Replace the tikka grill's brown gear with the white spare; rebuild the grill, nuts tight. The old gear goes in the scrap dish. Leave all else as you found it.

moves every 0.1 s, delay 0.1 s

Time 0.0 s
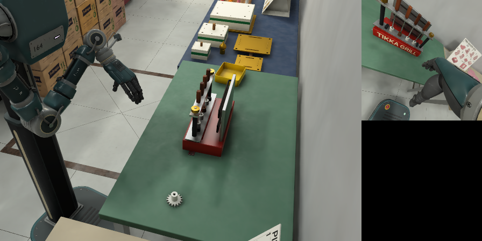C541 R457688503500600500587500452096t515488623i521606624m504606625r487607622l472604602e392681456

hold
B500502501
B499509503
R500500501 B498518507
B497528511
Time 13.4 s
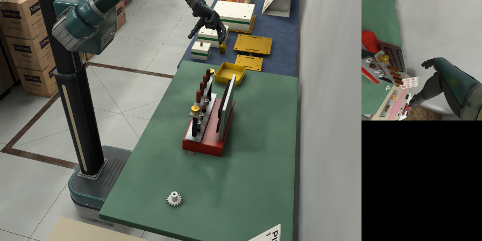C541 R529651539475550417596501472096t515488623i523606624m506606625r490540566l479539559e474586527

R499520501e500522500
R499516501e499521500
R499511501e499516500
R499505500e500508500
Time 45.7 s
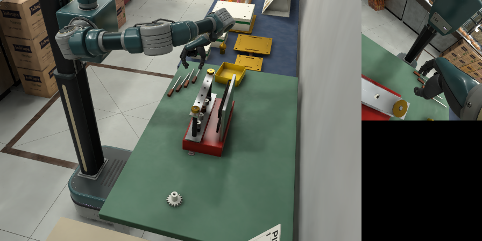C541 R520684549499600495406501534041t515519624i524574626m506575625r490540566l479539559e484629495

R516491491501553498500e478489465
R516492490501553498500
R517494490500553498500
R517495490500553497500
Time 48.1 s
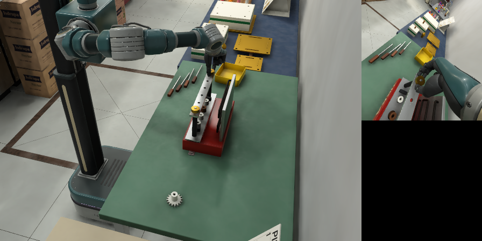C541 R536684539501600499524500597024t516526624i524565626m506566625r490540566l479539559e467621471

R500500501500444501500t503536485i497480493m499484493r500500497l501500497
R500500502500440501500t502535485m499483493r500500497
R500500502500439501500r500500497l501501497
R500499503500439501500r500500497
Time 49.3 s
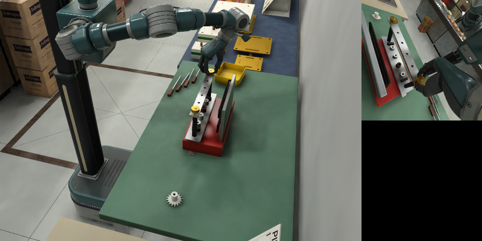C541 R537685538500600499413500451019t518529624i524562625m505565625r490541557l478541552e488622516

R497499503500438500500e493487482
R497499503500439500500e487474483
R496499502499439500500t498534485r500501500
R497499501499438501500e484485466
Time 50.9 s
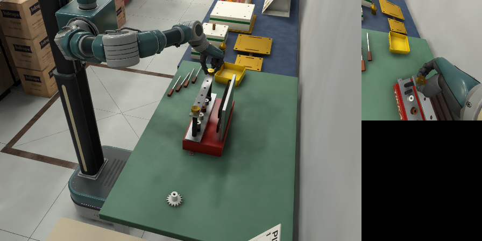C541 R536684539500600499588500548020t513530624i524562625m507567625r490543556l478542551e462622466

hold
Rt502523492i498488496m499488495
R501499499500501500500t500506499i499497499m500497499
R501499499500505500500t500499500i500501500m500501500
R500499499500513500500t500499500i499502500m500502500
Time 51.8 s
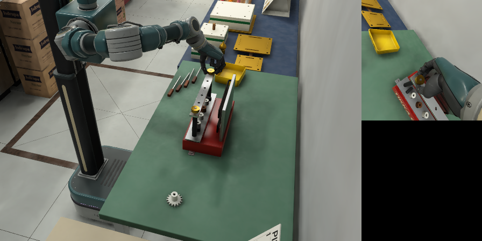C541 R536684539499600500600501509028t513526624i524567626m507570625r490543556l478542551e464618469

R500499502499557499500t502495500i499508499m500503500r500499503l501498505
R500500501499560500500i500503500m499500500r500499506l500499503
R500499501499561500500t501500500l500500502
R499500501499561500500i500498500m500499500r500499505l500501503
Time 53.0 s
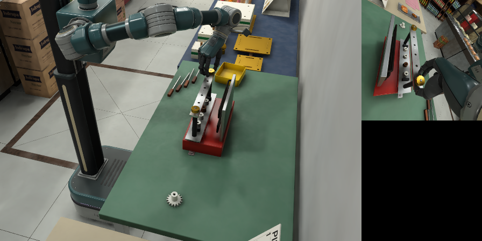C541 R536685539499600499421499438038t515520624i524573625m507573625r490540566l478540559e488622515

R499499501500560499500e504518486
R499500500500560500500e501525466
R498501499500560500500
R498500499500560499500
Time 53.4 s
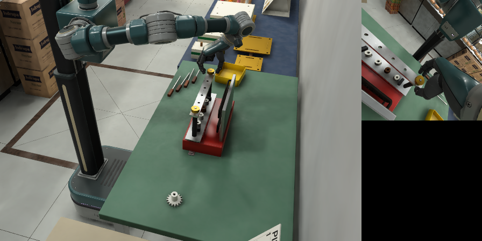C541 R537685539499600500402499520038t515520624i524573625m507573625r490540566l478540559e488627511

R498498501500560499500
R498498502500561499500
R498499502500561499500
R499499502500560499500e465475458
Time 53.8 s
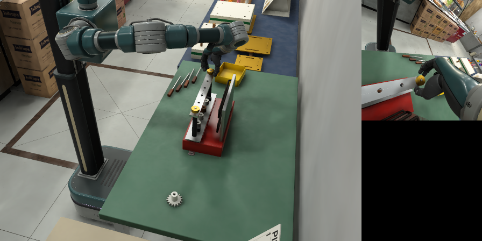C541 R536684539499600499452501588038t515520624i524573625m507573625r490540566l478540559e481624489

R499499503500560499500
R499499503500560498500
R498499503500559498500
R498498502500541498500
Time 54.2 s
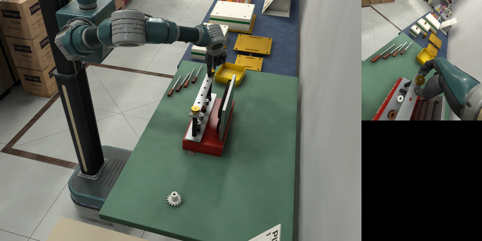C541 R537684539499600499536501593038t515520624i524573625m507573625r490540566l478540559e467611477

hold
R499500501500503499500
hold
hold
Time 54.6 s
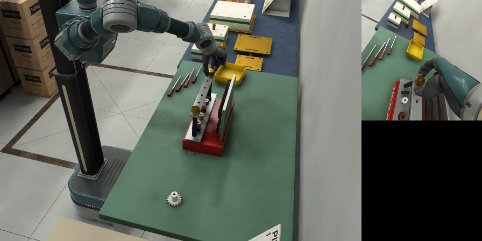C541 R536684539500600500559500581038t515520624i524573625m507573625r490540566l478540559e461601480

hold
hold
R499500503
R499500503
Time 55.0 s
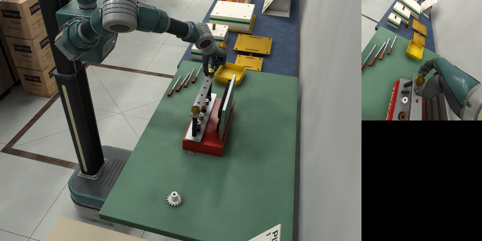C541 R536684539500600500559500581038t515520624i524573625m507573625r490540566l478540559e461600480

R498500503
hold
hold
hold
R500499500t500504500i500496500m500496500
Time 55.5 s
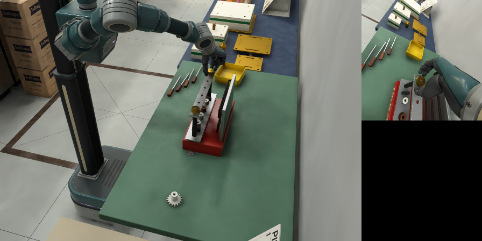C541 R536684539500600500559500581038t515520624i524573625m507573625r490540566l478540559e461600480

R501498499500499500500m500495500
R500499500500498500500t500504500i500496500m500495500
R500500501500496500500t500503500i500496500m500495500
R499500501500491500500t500503500i500496500m500495500
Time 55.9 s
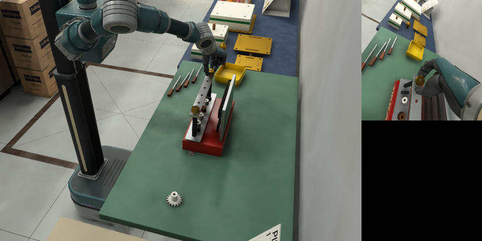C541 R536684539500600500557500582030t515524624i524569625m507568625r490540566l478540559e461601480

R499499501500483500500t500503500i500496500m500495500
R499500501500472500500t500499500i500496500m500500499
R499500501500461500500i500496500m500501499
R499500501500452501500t500505500i499499500m500496499
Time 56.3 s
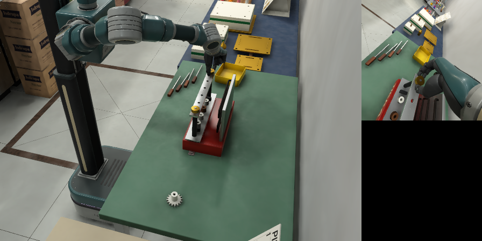C541 R536684539500600500529500596026t515525624i524565625m507566625r490540566l478540559e464609476

R499500501500446501500t501513497i499495498m499492498r500500497l501500498e533532524
R499501501500444500500t502519495i498492497m499488497
R499500501500443500500t501519494i499490497m499489496r500500497l501500497
R499500501499442501500t500519494i499490497m500489496r500500497
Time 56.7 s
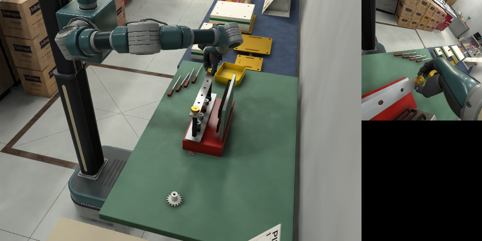C541 R537684539501600500455500589023t517527624i523565625m506565625r490540564l479540557e477622484

R499500501499442501500r500500497l500500498
R499500502499443500500t499518495r500500497l500500498
R499500502499443500500r500500497l500500498e513499551
R499500502499443500500e506484550
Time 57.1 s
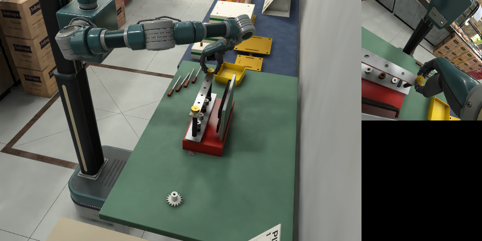C541 R537684539500600501404500527022t517527624i524565625m506564625r490540560l479540555e487629503

R499499501499444500500t498519494r500501497l500501498
R499499501499444500500
R499500501499443501500e497493502
R498500501499442500500r499501499l500501499e498499486
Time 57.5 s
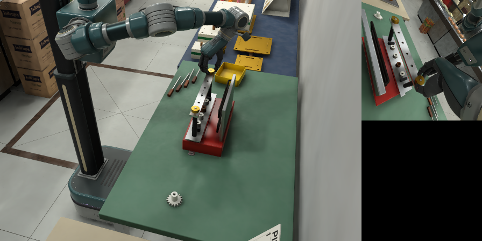C541 R537684539499600501414500450022t516527624i524565625m506564625r490541557l479541552e488622517

R499499501500442500500e496497479
R499499502500442499500e490480483
R499499502500442499500t498519494r500501499l500501499
R498499502500442499500
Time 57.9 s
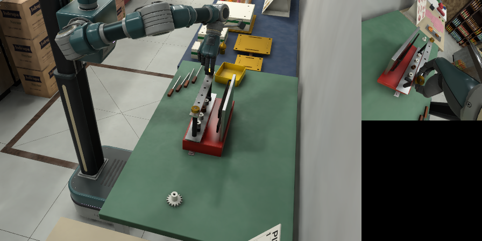C541 R537684539499600500479500402022t516527624i524565625m506564625r490542557l478542552e486619510

R499500502500442500500
R498499502500442500500
R498499502501442500500
R498500502501442500500
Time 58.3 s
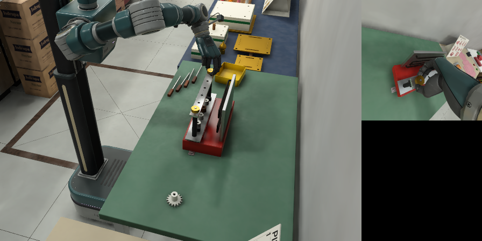C541 R537684539499600499557500418022t515528624i524565625m506565626r490542556l478542551e479611497

R498500502501442500500
R497500502501442500500
R497500502501443500500
R497500502501447499500
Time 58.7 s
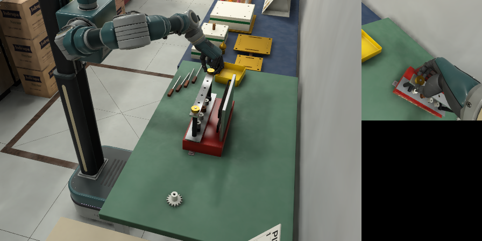C541 R536684539499600498599501486022t515527624i524565625m506565626r490542556l478542551e469614478

R497499502501453499500
R498499502501461500500
R498499502501477500500
R498499502
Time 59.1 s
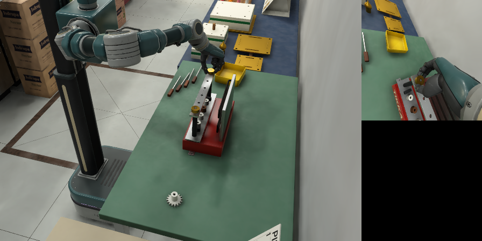C541 R536684539500600498588501547022t515527624i524564625m506565626r490542556l478542551e462622466

hold
hold
Rt499512497i499495499m500492497
R499500502500502500500t500503500i500499500m500498500
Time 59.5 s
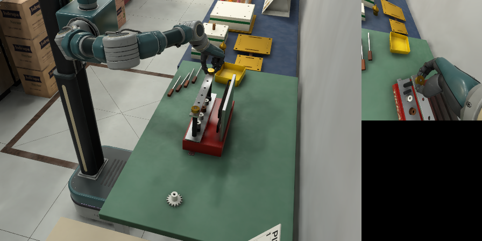C541 R536684539501600499588500548022t514527624i524564625m506565626r490542556l478542551e462623465

R499500502500511500500t500499500i500501500m500501500e502493505
R499500501500521500500t500499500i500501500m500501500
R499500501500533500500t500498500i500502500m500502500e509490514
R499500501500544500500t501498500i500503500
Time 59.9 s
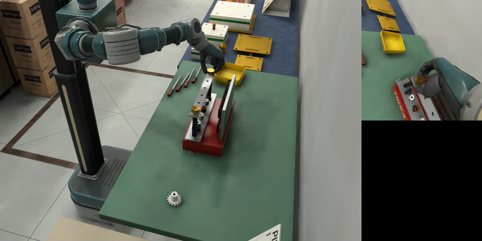C541 R536684539500600499596500529026t514526624i524566625m506568626r490542556l478542551e462620467

R500500502499552500500t501495500i500507500m500507499r500499502l500499501
R500499502499557500500i499507500r500497503l501498504
R501499502499560499500i499504500m500504499r500498506l500499503
R500499501499561499500r500499504l501498505e527493551
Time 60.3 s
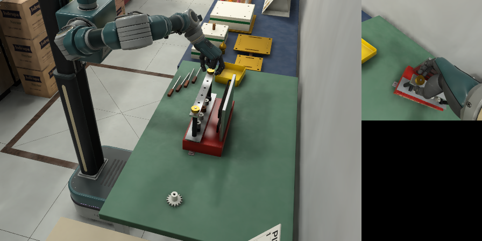C541 R536684539499600500589500455038t515521624i524573625m506574625r490540558l478541553e470615479

R499500501499561500500r500500503l500500503
R499499501499560500500r500500502l500500503
R499500501499560500500r500500502l500500502
R499500501499561500500r500500502e517514539
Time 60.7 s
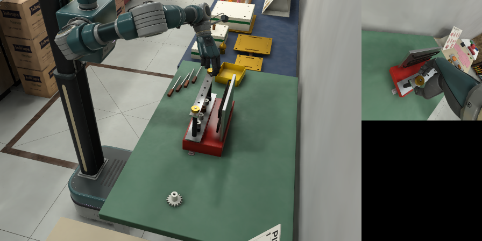C541 R537684539500600499523499403038t515521624i524574625m506574625r490540563l478540557e481614499

R499500501500561500500r500500502
R499499501500560500500r500500502l501500501e512519526
R498501500499560500500e508512526
R498500500499560500500l500499501e505504524
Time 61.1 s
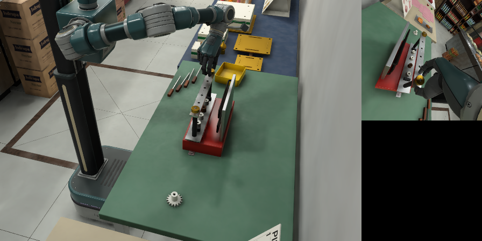C541 R536684539499600500440499420038t515521624i524574625m506574625r490540565l479540559e487621512

R499499501499560499500l500499501e503506513
R499499501500559499500e504516492
R499501500500559499500e502523470
R498500499500560499500
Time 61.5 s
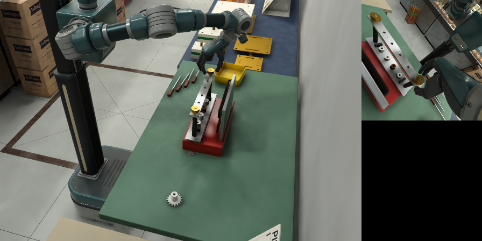C541 R537684539500600499400500494038t515521624i524574625m506574625r490540566l478539560e488624516

R498500499500561499500
R497499501500560499500
R498498502501560499500
R498498502501560499500
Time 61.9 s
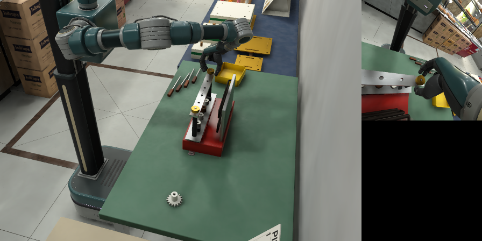C541 R537684539500600499439501579038t515521624i524574625m506574625r490540566l479539560e481624491

R498499501500561499500
R498499502500561498500
R499498503500560498500e464460481
R499498504500559498500
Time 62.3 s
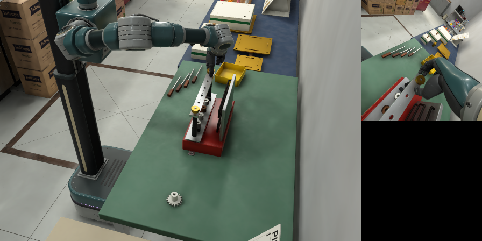C541 R536684538499600499512501599038t515521624i524574625m506574625r490540566l479539560e471616479

R498498503500545498500
R498498502500522498500
hold
hold
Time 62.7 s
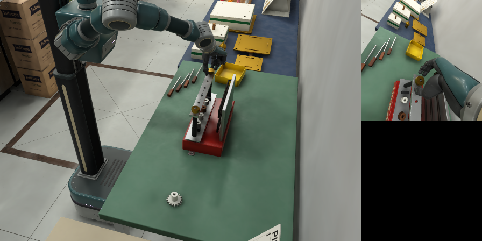C541 R536683539500600500560500580038t515521624i524574625m506574625r490540566l479539560e461599481

hold
hold
R498499503t500503500i500497500m500497500
R498500503500498500500t500505500i500495500m500496500
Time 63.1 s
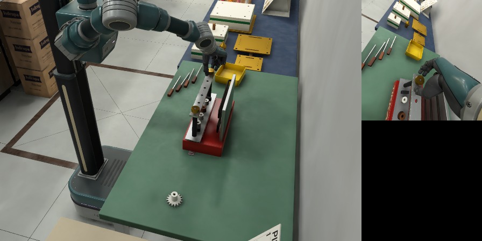C541 R536683539500600500559500581038t515521624i523574625m506574625r490540566l479539560e461599481

Ri500495500m500496500
R499500501500497500500t500504500i500495500m500496500
R499500502500491500500t500504500i500495500m500496500
R499500502500483500500i500495500m500496500
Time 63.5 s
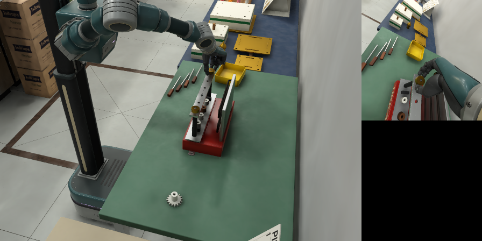C541 R536684539500600500556500583027t515526624i523567625m506568625r490540566l479539560e461600481

R499500501500471500500t500499500i500495500m500496500
R500500500500461500500i500495500m500501500
R500501500500452501500t499506498i500498499m500498499l500500499
R499501500500446501500t500514497i499495498m500495498r500501498l501500498
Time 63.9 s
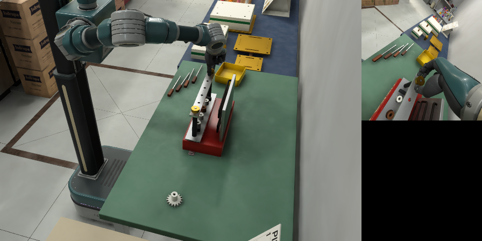C541 R536684539500600499513500599025t516525624i524564626m506567625r490540566l479539560e467611477

R498500500500443501500t501520495i498491497m500491497r500500497l501500497
R498500501501443501500t501520495i498489497m500491497r500500497
R499500502500443501500r500500497l501500497e530519551
R498500502500443501500i499489496r500500497
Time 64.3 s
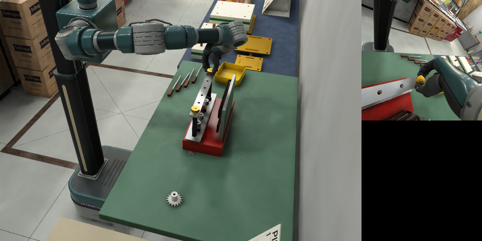C541 R536684539500600501437499578022t516528624i523564626m506566625r490540563l479539557e480624488

R498500502500442501500r500500497l501501498
R498500502500442501500t500519494r500500497l500500498e514501552
R498499502499443500500e506484550
R498499502499445500500t500520494r500501497l500500498e500480539
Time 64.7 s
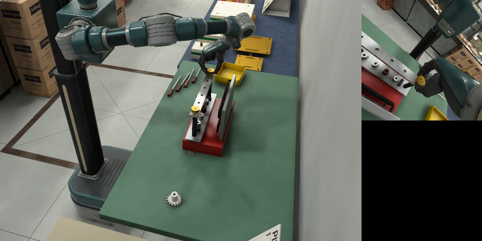C541 R536684538499600501400499507022t516527624i524563625m507565625r490540559l479539554e488628508

R498499502499444500500e498486520
R498499502500443501500e498495501
R498499502500442501500r499501499l500501499e498502485
R498499502500442500500e497501478
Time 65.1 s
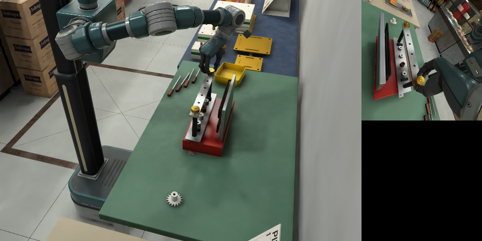C541 R537684539498600501426499433022t517527624i524563625m507565625r490541557l479540552e488621516

R499499503500442499500e490481483
R499498502500442499500r500502499l500501499e485469484
R498499502500442500500
R498499502500442500500e484487465
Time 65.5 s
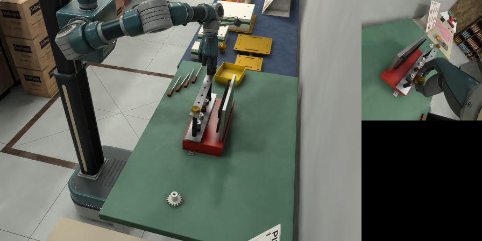C541 R537684539499600500499500400022t517528624i524564625m507566625r490542556l478541551e484615508

R498499502501442500500
R498499502501442500500
R498499502501442499500
R498499502501442499500
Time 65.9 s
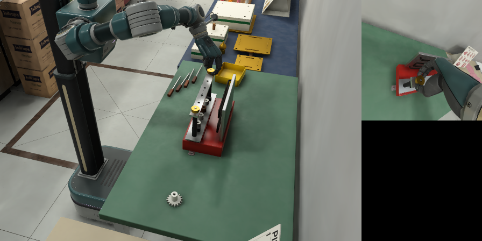C541 R537684539499600499579500439022t516528624i524564625m507566625r490543556l478541551e474611488

R498499502501442500500
R498499502501442500500e474515457
R498499501501447499500
R498499501501454499500
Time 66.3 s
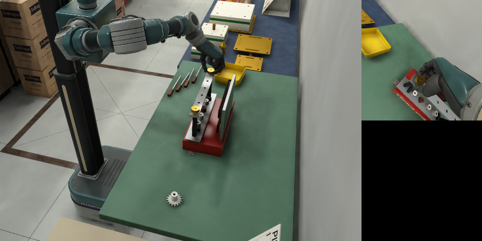C541 R536684539499600498599501514022t516528624i524564625m507566625r490543556l478541551e464617471

R499499501502461500500
R499499501502476499500
R499499501501491499500i498490498m499490497
R499499502
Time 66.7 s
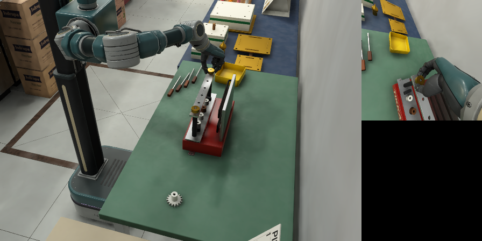C541 R536684539500600499588500548022t516528624i524564625m507566625r490543556l478541551e462622466

hold
Rt499514496i499493498m500494497
Rt500504499i500498499m500498499
R499500501500503500500t500499500i500501500m500501500
R499499501500512500500t500499500i500502500m500501500
